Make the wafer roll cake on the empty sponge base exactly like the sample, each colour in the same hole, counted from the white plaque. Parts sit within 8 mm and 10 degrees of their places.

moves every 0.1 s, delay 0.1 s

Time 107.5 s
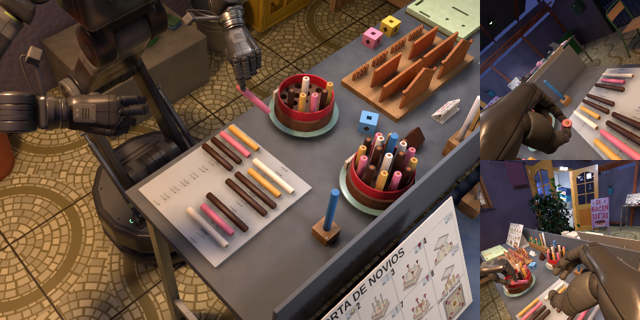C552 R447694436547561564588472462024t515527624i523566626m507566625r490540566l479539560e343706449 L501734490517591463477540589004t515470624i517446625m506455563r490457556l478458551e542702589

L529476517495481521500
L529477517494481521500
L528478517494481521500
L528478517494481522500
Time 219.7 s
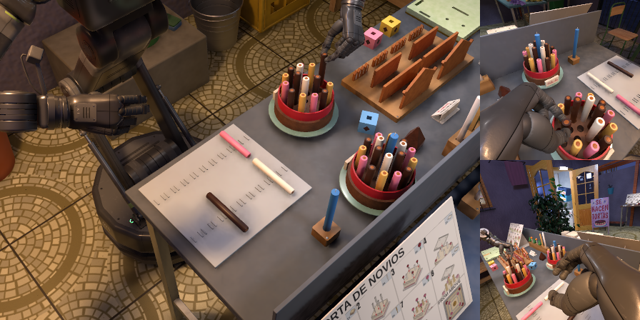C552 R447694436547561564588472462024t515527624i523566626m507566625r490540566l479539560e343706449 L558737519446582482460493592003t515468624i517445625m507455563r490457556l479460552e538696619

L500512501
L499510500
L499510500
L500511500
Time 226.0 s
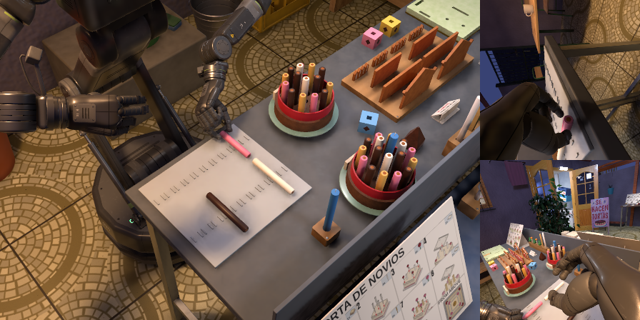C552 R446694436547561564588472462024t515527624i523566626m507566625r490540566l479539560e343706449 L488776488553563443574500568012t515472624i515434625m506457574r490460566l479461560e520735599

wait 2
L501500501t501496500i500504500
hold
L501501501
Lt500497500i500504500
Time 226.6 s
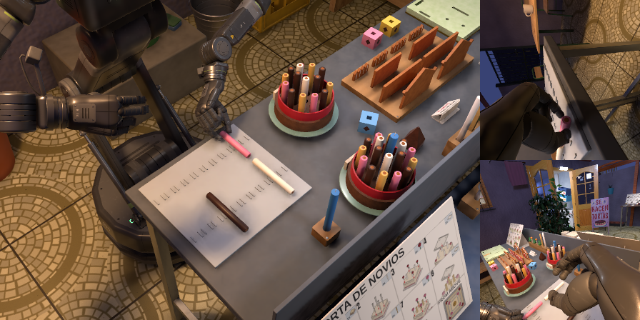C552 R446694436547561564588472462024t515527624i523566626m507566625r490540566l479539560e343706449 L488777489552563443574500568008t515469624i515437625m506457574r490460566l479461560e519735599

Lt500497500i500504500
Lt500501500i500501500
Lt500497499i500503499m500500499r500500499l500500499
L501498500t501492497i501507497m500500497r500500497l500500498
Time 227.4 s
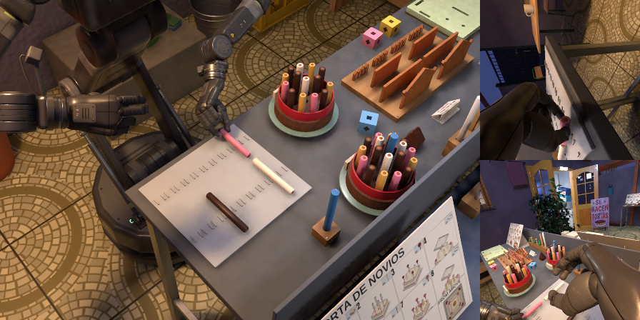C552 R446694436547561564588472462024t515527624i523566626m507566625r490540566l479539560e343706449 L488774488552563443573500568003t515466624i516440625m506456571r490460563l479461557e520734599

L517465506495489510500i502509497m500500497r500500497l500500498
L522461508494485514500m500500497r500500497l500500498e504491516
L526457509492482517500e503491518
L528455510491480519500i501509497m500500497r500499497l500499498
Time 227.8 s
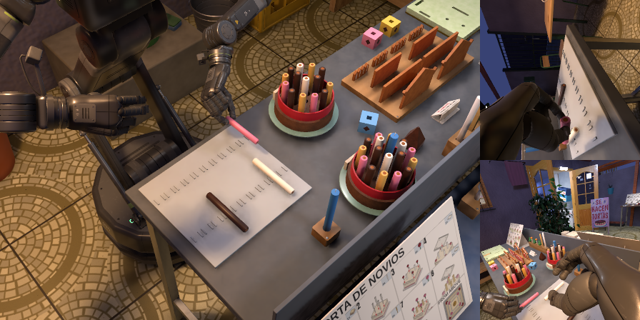C552 R446694436547561564588472462024t515527624i523566626m507566625r490540566l479539560e343706449 L493762490552567446564512576002t516466623i516441625m506456568r490460560l479461554e522731603

L529455511491479520500
L529455511491479521500m500500497l500499498
L529457510491479520500
L530459510491479520500m500499498r500499499l500499499
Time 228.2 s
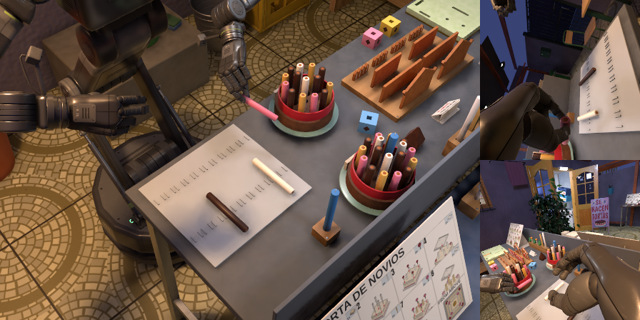C552 R446694436547561564588472462024t515527624i523566626m507566625r490540566l479539560e342705449 L504745494546574451535535587002t516466623i516441625m506456565r490459557l479460552e523729609

L530461510491478520500
L530462511491478520500
L529464511491479520500r499498499
L529465511491479520500
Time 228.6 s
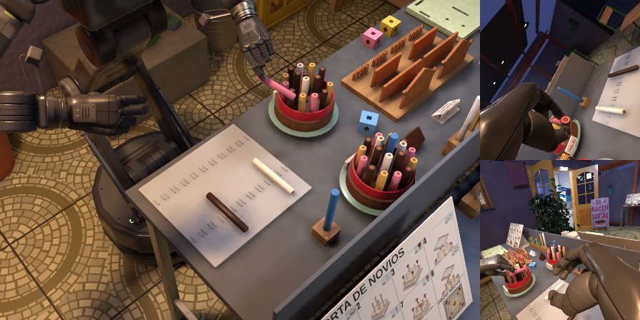C552 R447694436547561564588472462024t515527624i523566626m507566625r490540566l479539560e343705449 L515731498538580455498550587003t516466623i516441625m506455563r490458556l478459551e523728612

L530468511491479520500
L530470511491479520500e503500489
L531472511491478520500e504500487
L531474511491478520500
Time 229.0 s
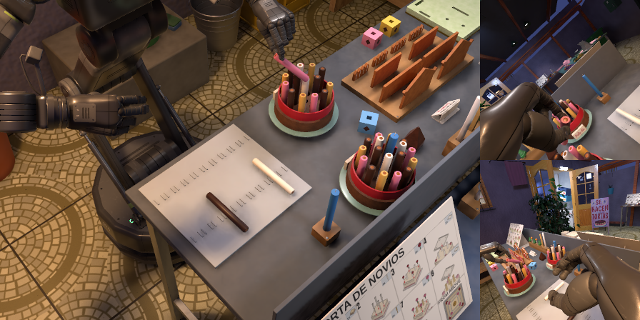C552 R447694436547561564588472462024t515527624i523566626m507566625r490540566l479539560e343706449 L525718502528584454462554575003t516466623i516441625m506455563r490457556l478459551e523728610

L531477511491478520500
L531480512492479520500
L529484512492479520500
L530488512492479520500
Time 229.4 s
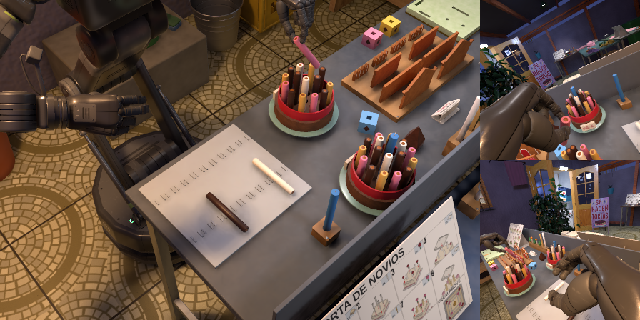C552 R447694436547561564588472462024t515527624i523566626m507566625r490540566l479539560e343705449 L537709506519585451429546553003t516466623i516441625m506455563r490457556l478459551e524729604

L530493512491479520500
L530496512491479520500
L529499512491478520500
L528501512491479520500
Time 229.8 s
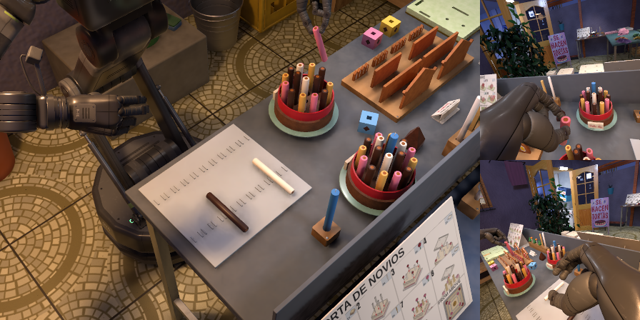C552 R447694436547561564588472462024t515527624i523566626m507566625r490540566l479539560e343705449 L546706510511584446410531530003t516466623i516441625m506455563r490457556l478459551e524731598

L526504511492481518500
L523507509494484515500
L516511506496489510500
L509513505498494506500
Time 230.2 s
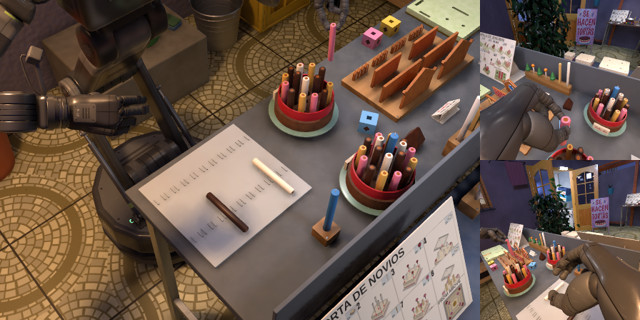C552 R447694436547561564588472462024t515527624i523566626m507566625r490540566l479539560e343705449 L558707514504579438400505500003t516466623i516441625m506455563r490457556l478459551e522733593

L504509503
hold
L500500501
hold
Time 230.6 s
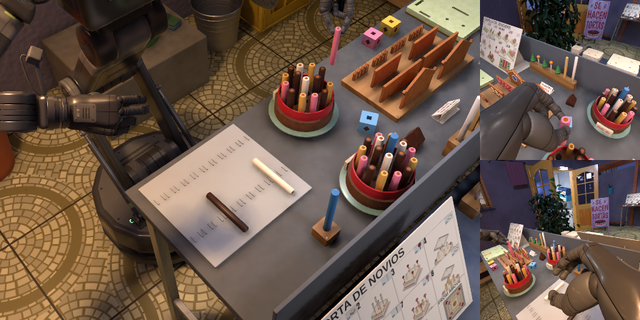C552 R447694436547561564588472462024t515527624i523566626m507566625r490540566l479539560e343705449 L560711515503578437400500494003t516466623i516441625m506455563r490457556l478459551e520734593

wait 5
Lt501491498l501501501
hold
hold
Ll501501501
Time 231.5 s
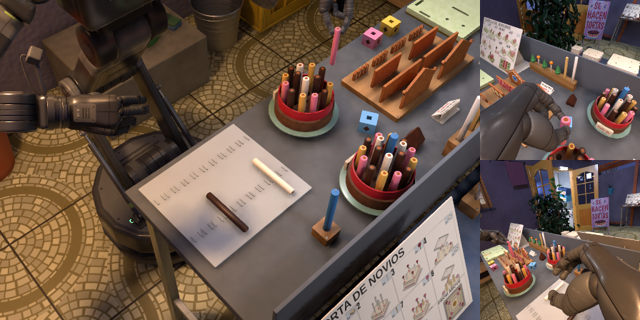C552 R447694436547561564588472462024t515527624i523566626m507566625r490540566l479539560e343705449 L560711515504578437400500494003t516466624i516441625m506455563r490457556l478459551e520734593

hold
Ll501501501
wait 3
L499507501
L498516501501500501500e494505509
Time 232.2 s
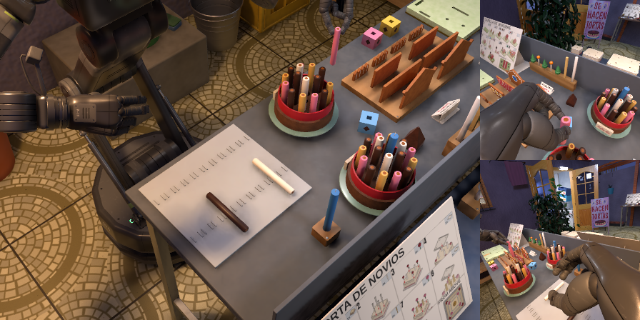C552 R447694436547561564588472462024t515527624i523566626m507566625r490540566l479539560e343705449 L560711515504578437400500494003t516466624i516441625m506455563r490457556l479461552e520734593

L497527500
L498534500501500501500
L499541500501500501500
L500542501
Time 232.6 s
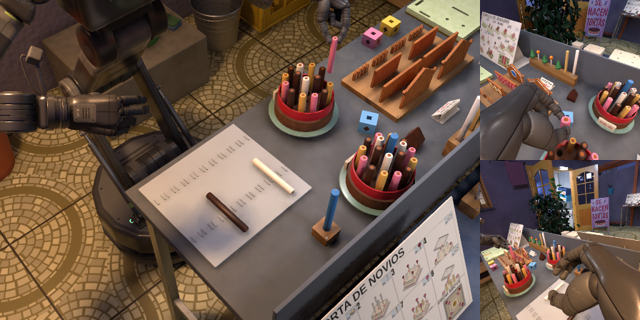C552 R447694436547561564588472462024t515527624i523566626m507566625r490540566l479539560e343706449 L559718514503579438400499494003t516466624i516441625m506455563r490457556l479461552e516738597

L500538501
L501532501
L502524501
L502519501e492503509
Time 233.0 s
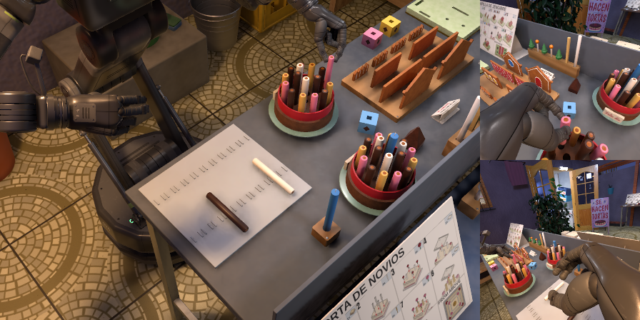C552 R447694436547561564588472462024t515527624i523566626m507566625r490540566l479539560e343706449 L559735515502579439400498494003t516466624i516441625m506455563r490457556l479461552e508743603

L501514501
L501511501
L501510501
L500510500
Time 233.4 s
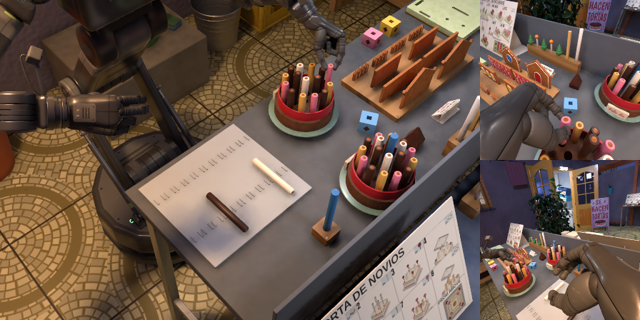C552 R447694436547561564588472462024t515527624i523566626m507566625r490540566l479539560e343706449 L559741515502579439400498494003t516466624i516441625m506455563r490457556l479461552e505744606

L500512500
L500513501
L501514501
L501513501
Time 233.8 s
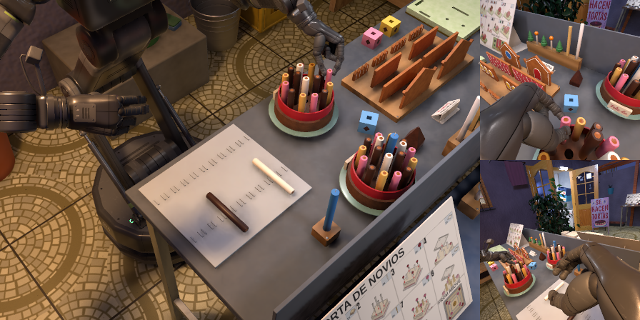C552 R447694436547561564588472462024t515527624i523566626m507566625r490540566l479539560e343706449 L559746515502579439400498494003t516466624i516441625m506455563r490457556l479461552e503745607

L500509500
hold
hold
hold
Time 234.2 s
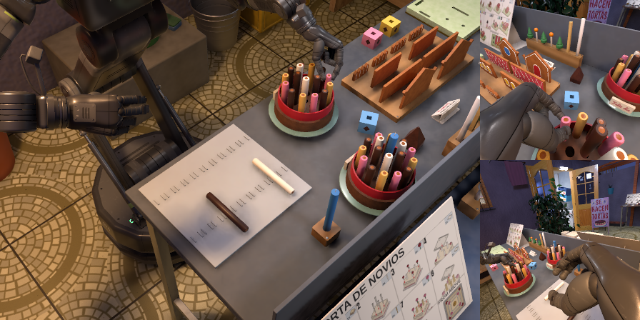C552 R447694436547561564588472462024t515527624i523566626m507566625r490540566l479539560e343706449 L559750515502579439400498494003t516466624i516441625m506455563r490457556l479461552e501746607

Lt500495499i500505499l500500501
L501498501t501500500i500501500l500500501
Lt500501500i500499500l501500500
Lt500502500i500498500l501500500
Lt500502500i500498500
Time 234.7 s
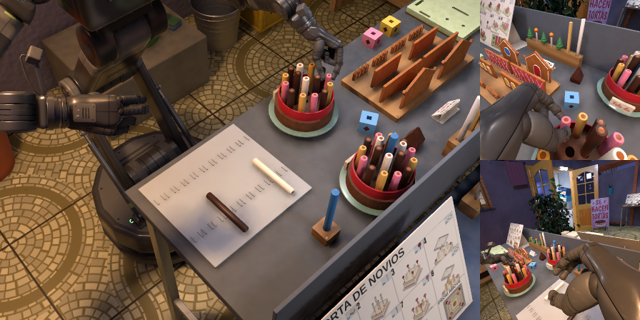C552 R447694436547561564588472462024t515527624i523566626m507566625r490540566l479539560e343706449 L559750515502579439400498494005t516467624i516440625m506455563r490456556l478461553e501745607

L501498500t500502500i500497500
L500490500
L500480500t500502500m500500502r500500503l500500502
L500467500t499502500i499499500m500501507r500502506l500500505
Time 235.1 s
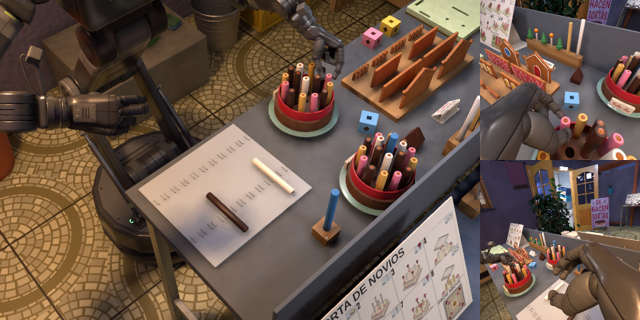C552 R447694436547561564588472462024t515527624i523566626m507566625r490540566l479539560e343706449 L559749515502579439400498494008t516469624i516437625m506455563r490456556l479461553e502745607

L500458500i499499500m500501505r501504505e522489489
L496456496501503497500i499499500m500501507r500502505l501501503
L490462490503507493500t500501500m500500505r500500502l501500502
L481478481505513488500m500500505r500500502
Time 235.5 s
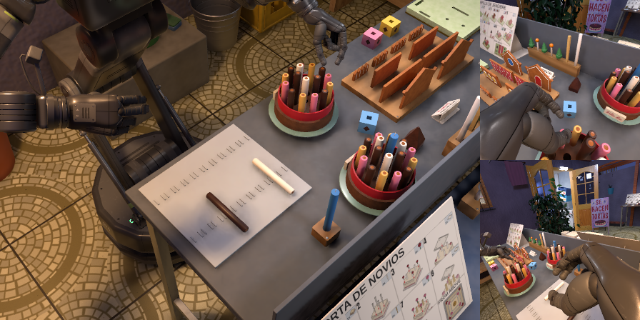C552 R447694436547561564588472462024t515527624i523566626m507566625r490540566l479539560e343705449 L559736515503579439400499494010t515471624i515435625m506456568r490459561l478461557e509742603

L475492474507517485500r500500502l500500501
L470503470508520482500r500500502l500500501
L469508468508521480500r500500502
L469512469508521480500m500500501e503499499
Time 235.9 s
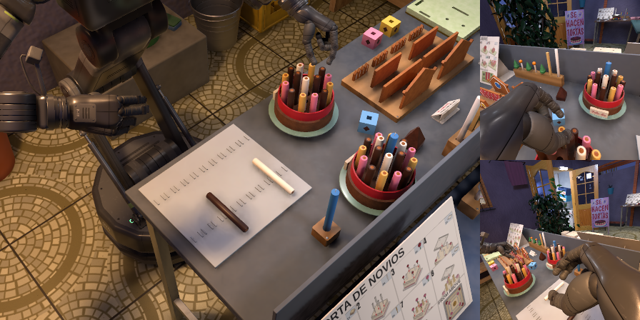C552 R447694436547561564588472462024t515527624i523566626m507566625r490540566l479539560e342705449 L550729505506583445403518516011t515472624i515435625m507456573r490459564l479461559e512740600

L469513468508521480500e504498497
L469514469508521480500
L468514469508522480500
L468515469508522480500
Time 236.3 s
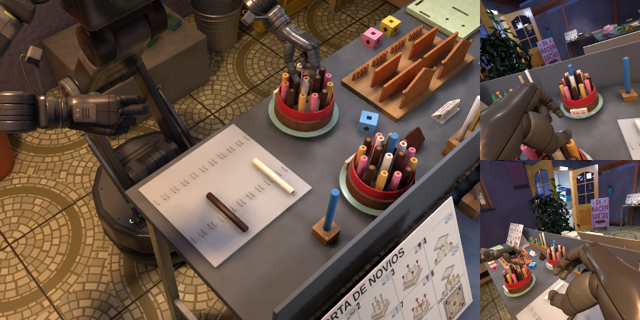C552 R447694436547561564588472462024t515527624i523566626m507566625r490540566l479539560e343705449 L538734493515586452419539544011t515472624i515435625m507457574r490460566l479461559e513740599

L468515469508521480500
L469515469508521480500
L469516469508521480500
L469517469508522480500e508495481
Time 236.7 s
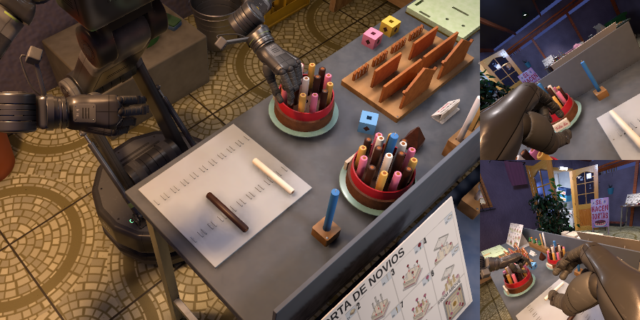C552 R446694436547561564588472462024t515527624i523566626m507566625r490540566l479539560e343705449 L526740482526586456448551568011t515472624i515435625m507457574r490460566l479461559e514740593

L469518470509522481500
L469519470509522480500
L469519470508521480500
L469520471508521480500
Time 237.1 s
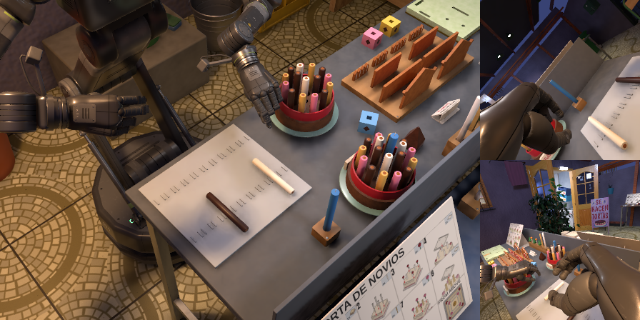C552 R447694436547561564588472462024t515527624i523566626m507566625r490540566l479539560e343706449 L514747469536583457484551585011t515472624i515435625m507457574r490460566l479461559e517738585

L469519471508521481500
L469520471509522481500
L470521471509522481500e506486466
L470521472508521480500e505484464
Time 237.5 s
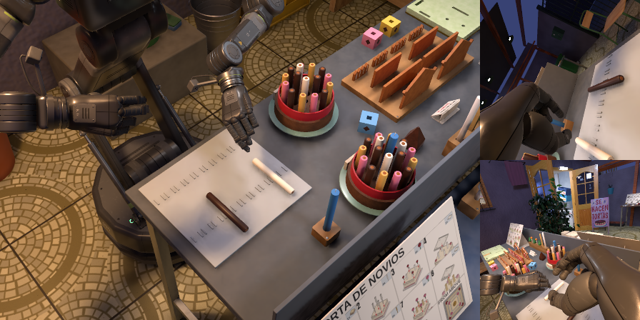C552 R447694436547561564588472462024t515527624i523566626m507566625r490540566l479539560e343706449 L504754459544577454517543589011t515472624i515435625m507457574r490460566l479461559e518735574

L470522472508521480500e502483462
L470521472508521481500
L470521472508521482500
L474519476507518485500
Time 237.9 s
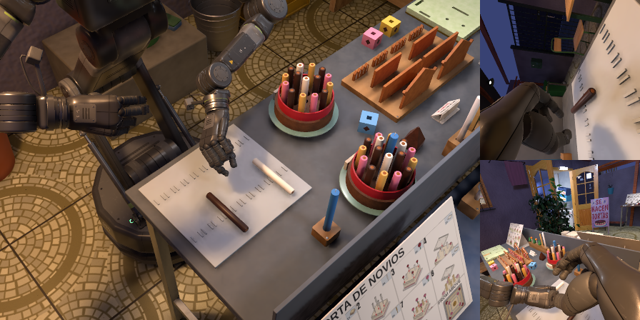C552 R447694436547561564588472462024t515527624i523566626m507566625r490540566l479539560e343706449 L491763446551569449554520581011t515472624i515435625m507457574r490460566l479461559e518729559

L478518480506514487500
L485515486504510491500
L490512492503506494500
L496506497
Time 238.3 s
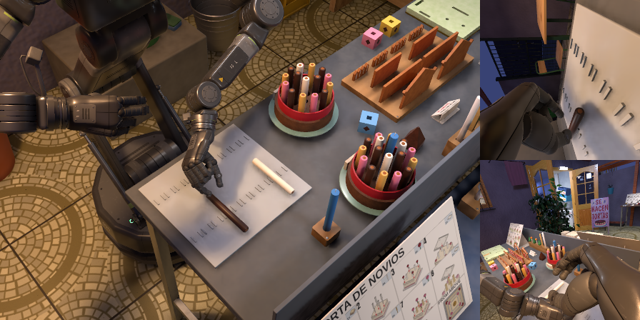C552 R447694436547561564588472462024t515527624i523566626m507566625r490540566l479539560e343706449 L482770438553563444571502570011t515472624i515435625m507457574r490460566l479461559e515724547

L499502500500501500500
hold
L500499502
L500499501500500500500
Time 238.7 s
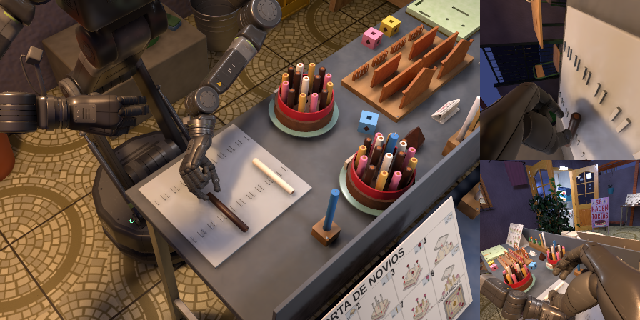C552 R447694436547561564588472462024t515527624i523566626m507566625r490540566l479539560e343706449 L481772436553563443573500568011t515472624i515435625m507457574r490460566l479461559e514724546

L500501501
L500506501
L500509502
L500511502
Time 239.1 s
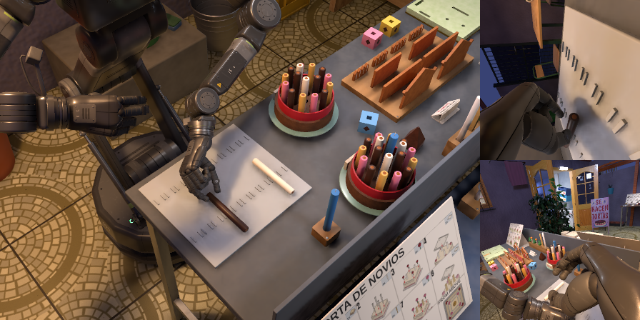C552 R447694436547561564588472462024t515527624i523566626m507566625r490540566l479539560e343706449 L481774437553563443573500568011t515472624i515435625m507457574r490460566l479461559e513724546

L500507501
hold
L500500501
hold
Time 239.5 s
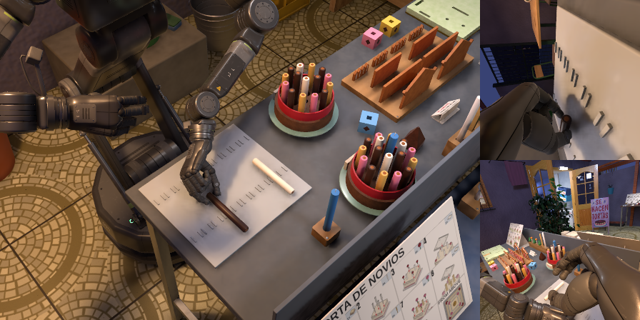C552 R447694436547561564588472462024t515527624i523566626m507566625r490540566l479539560e343706449 L481777437553563443573500568011t515472624i515435625m507457574r490460566l479461559e512726546

hold
Lt500495500i501505500
L500500501
hold
Lt500501500i500503500
Lt500496499i500504499m500500499
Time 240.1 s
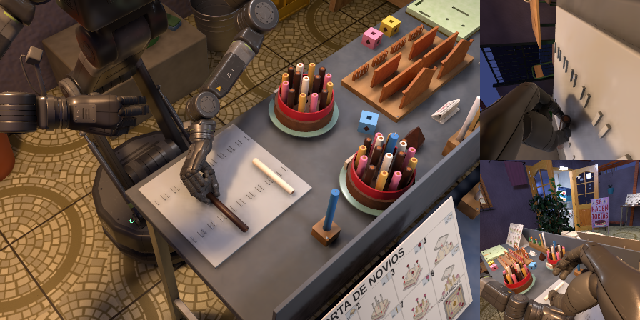C552 R447694436547561564588472462024t515527624i523566626m507566625r490540566l479539560e343706449 L481777437553563443573500568006t515468625i516438626m507457574r490460566l479461559e512726546

Lt501491497i501508497m500500497r500500498l500499498
Lt502487496i502510496r500500497l501500497
L500498501m500500497l501499497
L500490501t501489497i501510497m500500497r500500497l501499498
